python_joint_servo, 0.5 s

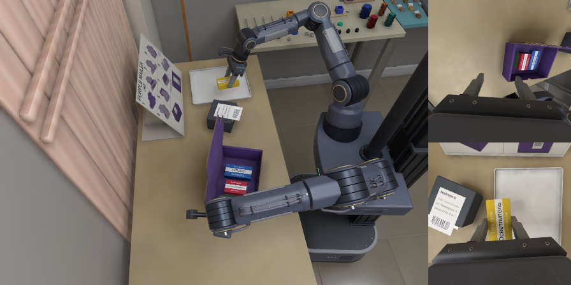R joints 59 46 75 89 -67 67 9, 553 -340 917, 34 8 -94, 25 -97 1, 50. L joints 17 37 4 51 -3 95 -21, 548 349 1001, -4 -34 -94, -12 -93 34, 70. Torso joints 440. Base. Camera 525 707 1928, 7 -57 -82, -100 -4 -5
right.servo_j([1.026, 0.798, 1.311, 1.558, -1.167, 1.163, 0.150])
right.gripper.move(0.050)
left.servo_j([0.297, 0.638, 0.072, 0.893, -0.060, 1.652, -0.366])
left.gripper.move(0.070)
torso.move(0.440)
base.move(0.000, 0.000, 0.000)

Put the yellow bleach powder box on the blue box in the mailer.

right.servo_j([0.956, 0.659, 1.337, 1.874, -1.171, 1.091, 0.536])
right.gripper.move(0.045)
left.servo_j([0.296, 0.639, 0.072, 0.891, -0.059, 1.653, -0.366])
